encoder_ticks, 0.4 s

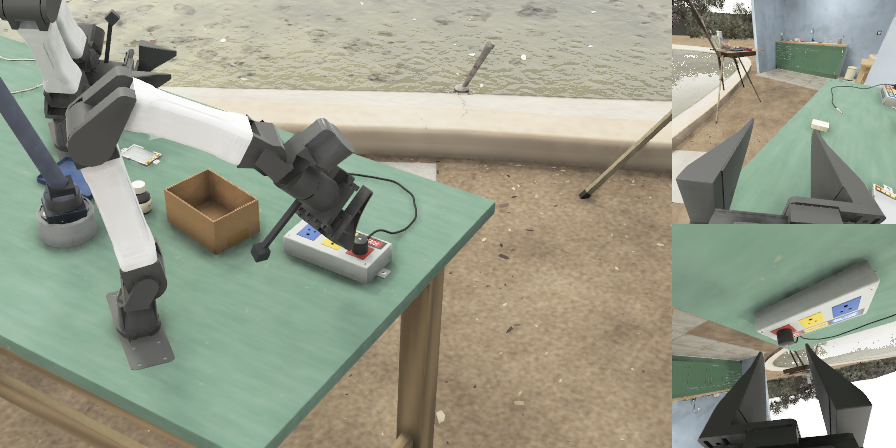R joints -8 -11 129 23 71 -19, 396 -306 91, 64 24 -73, -31 95 4, 54. L joints -62 -26 178 -11 9 120, 276 334 119, 92 -37 -13, -39 -91 -16, 75. Camera -126 -1684 1166, 29 76 -58, 93 -36 0
1955,1922,3515,2309,2856,1836,54,1342,1756,4069,1922,2155,3413,75

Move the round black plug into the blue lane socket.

1963,1947,3515,2281,2858,1833,54,1342,1756,4069,1922,2155,3413,75
